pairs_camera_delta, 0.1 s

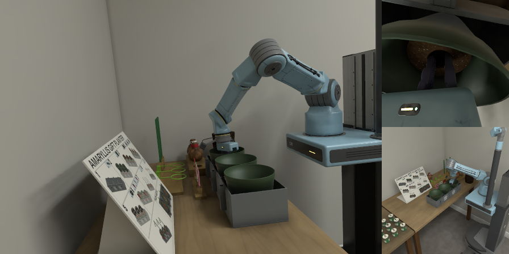R 149 150 1076, 14 99 3, -41 3 91, 20. Base. Camera 369, -9 -99 -12

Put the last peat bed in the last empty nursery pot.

position x=+1 y=+11 z=+1 rotation rx=+0.0 ry=+0.0 rz=+0.1 grip=+3 | base forward=+0 left=+0 turn_left=+0.0
